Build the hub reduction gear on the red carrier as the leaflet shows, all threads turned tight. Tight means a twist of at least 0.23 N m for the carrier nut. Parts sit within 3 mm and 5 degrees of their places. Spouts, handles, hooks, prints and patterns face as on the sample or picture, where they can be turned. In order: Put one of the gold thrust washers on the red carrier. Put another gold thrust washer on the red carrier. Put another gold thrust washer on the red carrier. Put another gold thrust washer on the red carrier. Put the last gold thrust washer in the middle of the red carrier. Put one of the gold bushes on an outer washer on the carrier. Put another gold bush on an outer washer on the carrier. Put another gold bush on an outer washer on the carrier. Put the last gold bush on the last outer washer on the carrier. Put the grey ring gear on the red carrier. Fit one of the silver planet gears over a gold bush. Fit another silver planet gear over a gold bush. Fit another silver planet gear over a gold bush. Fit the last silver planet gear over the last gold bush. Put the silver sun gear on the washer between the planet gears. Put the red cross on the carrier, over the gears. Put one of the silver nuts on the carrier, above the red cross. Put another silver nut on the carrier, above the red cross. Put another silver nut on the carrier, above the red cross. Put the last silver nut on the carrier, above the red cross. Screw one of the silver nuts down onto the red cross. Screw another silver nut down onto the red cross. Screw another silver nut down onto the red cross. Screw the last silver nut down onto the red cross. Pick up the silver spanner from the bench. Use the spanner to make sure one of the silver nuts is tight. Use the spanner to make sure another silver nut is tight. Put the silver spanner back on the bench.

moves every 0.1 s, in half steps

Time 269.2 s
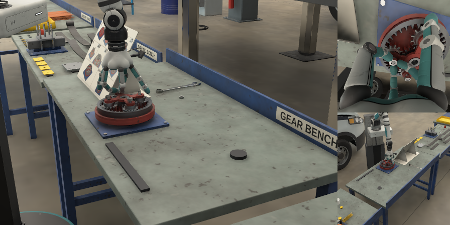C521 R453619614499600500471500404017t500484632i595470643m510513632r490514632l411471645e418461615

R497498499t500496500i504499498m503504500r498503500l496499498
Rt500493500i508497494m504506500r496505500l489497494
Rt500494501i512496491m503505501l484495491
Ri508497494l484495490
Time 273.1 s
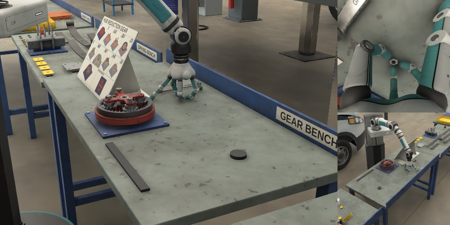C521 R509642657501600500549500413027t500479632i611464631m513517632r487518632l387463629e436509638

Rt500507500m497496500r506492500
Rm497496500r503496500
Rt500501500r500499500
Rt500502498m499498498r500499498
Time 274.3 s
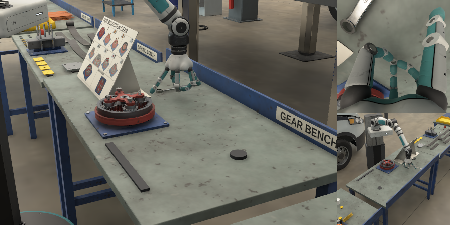C521 R507633654501600500543500410015t500485632i602467639m509513632r491512632l398467639e434497636

R460446444501534502500
R454456436501538502500i497501502
R449466432500538500500i495501503
R447472433498538501500
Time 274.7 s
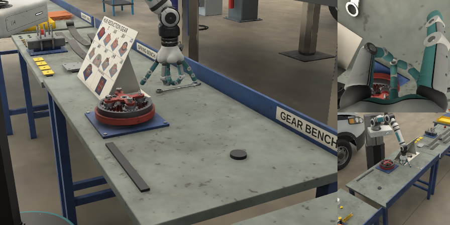C521 R497622641501600501515501401015t500485632i597469641m509513632r491512632l399467639e430482629

R449476432498538501500
R449476432500538500500
R448476430501538502500
R447474429501538502500
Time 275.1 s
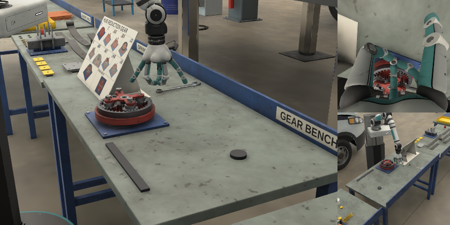C521 R486617626501600501486501401015t500485632i595469643m509513632r491512632l399467639e425472621

R447476429498536501500
R448480430498532501500
R453490439500524500500
R464500451500514500500
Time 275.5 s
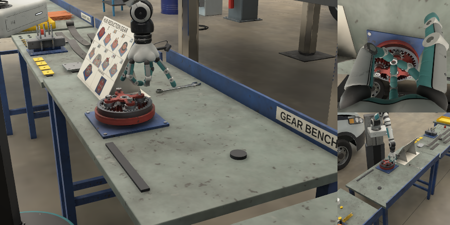C521 R475613612501600501463501407015t500485632i595469643m509513632r491512632l399467639e420464613

R475508468498506501500
R486512483
R493508492
R496502497
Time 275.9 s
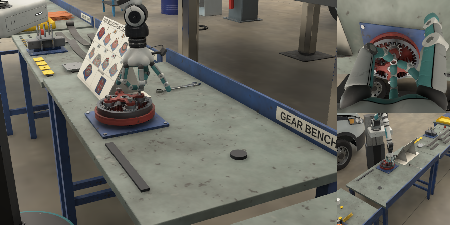C521 R472615608500600500461500408015t500485632i595469643m509513632r491512632l399467639e420465611

hold
hold
R497500499
R497502499
R499504498503500501500
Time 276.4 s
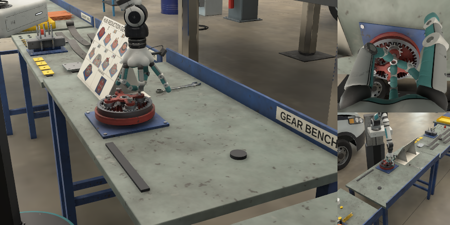C521 R472616608500600500461500408015t500485632i595469643m509513632r491512632l399467639e420465611

R499506498
R498506496
R497506499
R497506499
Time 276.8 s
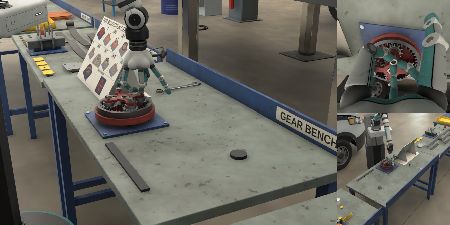C521 R472618608500600501461501408015t500485632i595469643m509513632r491512632l399467639e421466611

R499506498
R499504498
R497504499499504498500
R497502499499524498500
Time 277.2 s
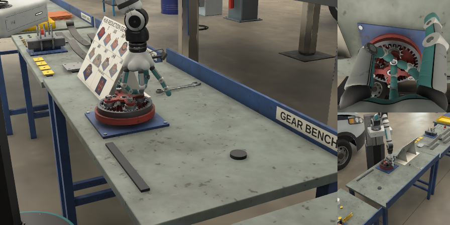C521 R472619608500600501460501408015t500485632i595469643m509513632r491513632l399467639e422467611

R497500499500548500500i499501501m498497498r502497498
R497500499501572502500t500503498i498501501l501501500
R497498499500588500500
R497498499500586500500i499500500m497496497
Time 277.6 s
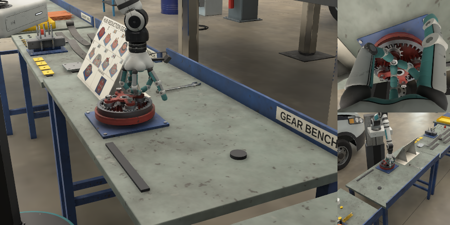C521 R472619608500600501427500432015t500485632i593470644m510513632r491513632l401468640e422467611

R497500499500570500500i499500500l505502503
R499500498500540500500i498501501r502497498l507502504
R499498498500514500500i497501501
hold
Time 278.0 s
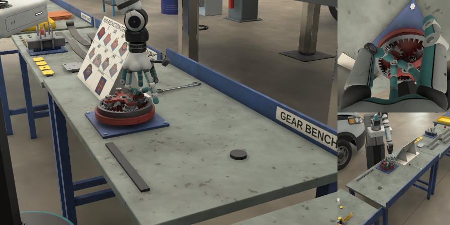C521 R472619608500600500405500468014t500485632i591470644m510512632r492512632l406470643e422467611

Rl504501502
Rm497498498l502501501
Rt500501499m499499499r501499499l500500499
Rt500499500i501500500m501500500r500501500l498499499
Rm501500500l498499499
Rt500499500m501501500r499501500
Rt500499500
Rt500496500m502503500r498502500
Rr498503500
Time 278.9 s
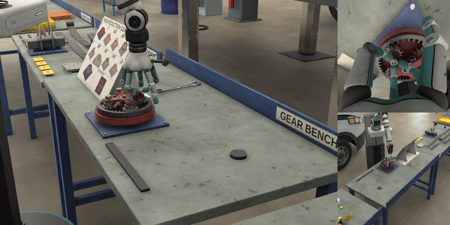C521 R472619608500600500405500467019t500483632i590471645m511514632r490514632l407470643e422467611

Rm501502500r498502500
Ri510497494l491497495
R496496497i513496492m500501500r499501500l487496492
R496486497t500499501i516495489l487496491
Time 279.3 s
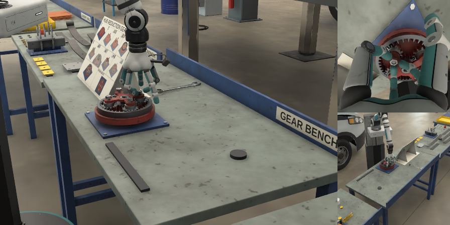C521 R472619608500600500405500467024t500480632i597469641m512516632r488516632l400467640e422467611

R497472499i512496491r499501501l490497492
R497456499i509497493l492497493
R499446498i506498495l494498495
R499454498i504498496
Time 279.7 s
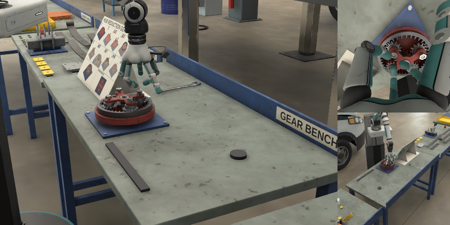C521 R472611608500600500405500467026t500479633i610465632m512517632r488517633l389464631e418461611

R499470498i503499497l498500498
hold
hold
R499498498l497499497
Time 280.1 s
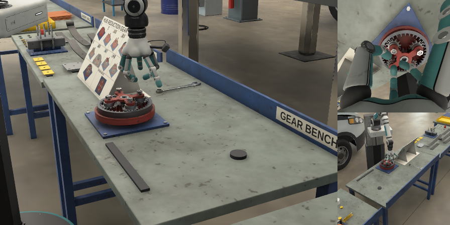C521 R472607608500600500405500467026t500479633i612464629m512517632r488517633l390465632e416459611

hold
Rm500501501l498499498
Rt500492507i497501504m505507507r495507507l502501502
Rt500472515i488504510m517524516r483524516l511503508
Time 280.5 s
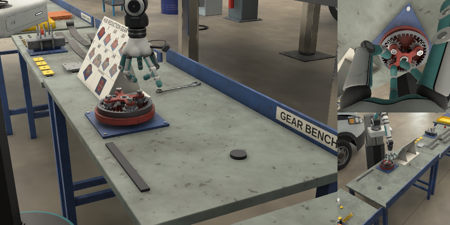C521 R472607608500600500405500467034t500475637i612464630m515520636r485520637l391465633e416459611

Rt500447516i479507515m531542516r470542516l519506512
Rt500445507i477508514m532544508r468543507l522507512
Rt500461500i483505509m526535499r474535499
R496498497t500479496l508503504
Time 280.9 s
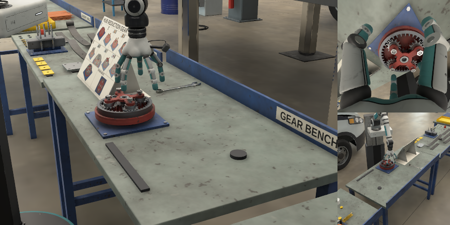C521 R472607608500600500405500467151t500416648i588471645m549567649r451567649l413472645e416459611

Ri496501502
Rt500495499
Rt500497499r500501499
Rt500502500r500500499l501500500
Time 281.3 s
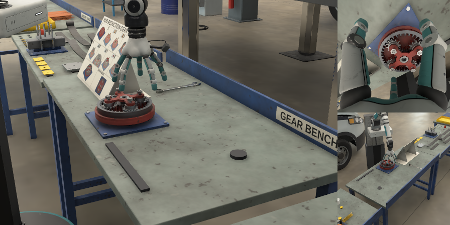C521 R472607607500600500405500467158t500409647i586472647m553572647r447572647l414472646e416459611

R497488499t500510500i496501500m498497500r502497500l505501500
R497472499t500513500i493503500m495494500r504494500l508502500
R497446499t500511500i490503500m494492500r506492500l509503500
R497420499t500508500i490503500m494492500r506491500l510503500
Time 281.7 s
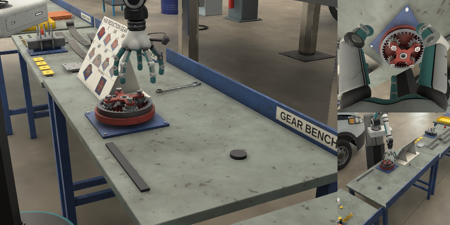C521 R472599608500600500405500467143t500423647i577475647m547565647r453565647l423475647e412456611

R497402499t500505500i490503500m494492500r506492500l510503500
R498394496500498500500t500504500i490503500m494492500r506492500l510503500
R498394496t500504500i490503500m494492500r506492500l511504500
R499398498t500505500i490503500m494492500r506492500l511504500
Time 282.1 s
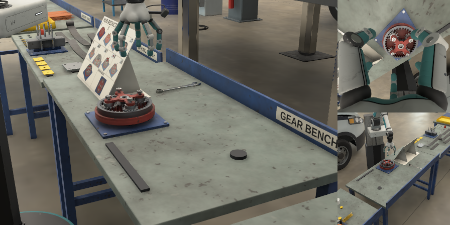C521 R472577607501600500406501467123t500429647i565479647m540555647r460555647l436479647e399445612

R499412498t500506500i490504500m494492500r506491500l511504500
R497428499t500507500i490504500m494492500r506491500l511503500
R499454498501498502500t500508500i490504500m494491500r507491500l511503500
Rt500508500i489503500m493491500r507491500l511504500
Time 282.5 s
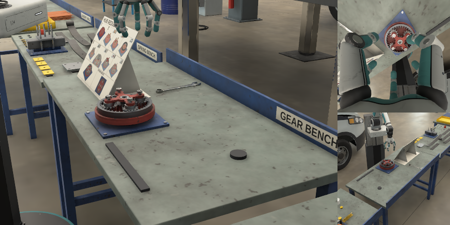C521 R472564608500600500406500466104t500436647i555483647m534547647r466546647l447483647e390440613

R498522496t500508500i489503500m493491500r507491500l511504500
R496558497t500508500i488504500m493491500r507491500l511504500
R497584499t500509500i488504500m493491500r507490500l512504500
R497596499499498498500t500510500i488504500m493490500r507490500l512504500
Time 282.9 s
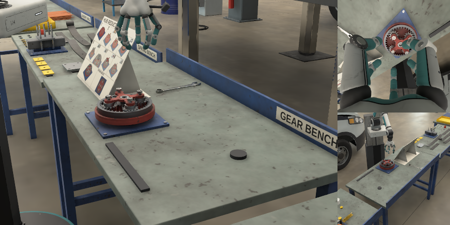C521 R472575608499600501406500466079t500446647i541487647m527537647r474536647l460487647e397444612

R496602497t500511500i489504500m493490500r507490500l512504500
R496602497t500511499i494502499m493490499r507491499l505502499
R497602499t500511499i494502499m496495499r504495499l505502499
R497598499500498500500t500511500i495501500m497495500r503496500l503501500
